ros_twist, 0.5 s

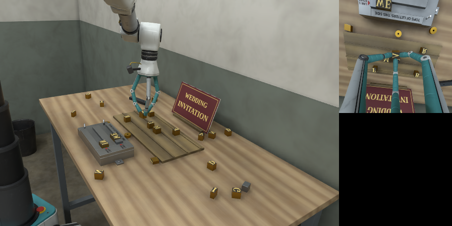R 318 -508 95, -8 3 -100, 73 68 -4, 16, tips 0 -18 199, 15 10 200, -6 4 196. Base. Camera -489 -1112 529, 78 48 -40, 53 -85 3

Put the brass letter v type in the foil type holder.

twist: {linear: {x: -0.238, y: 0.060, z: -0.004}, angular: {x: 0.22, y: -0.01, z: 1.75}}
gripper: {position: 0.001}
thumb: {thumb_x: 0.000, thumb_y: 0.000, thumb_z: 0.000}
index: {index_x: 0.000, index_y: 0.000, index_z: 0.000}
middle: {middle_x: 0.000, middle_y: 0.000, middle_z: 0.000}
cmd_vel: {linear: {x: 0.000, y: 0.000}, angular: {z: 0.000}}
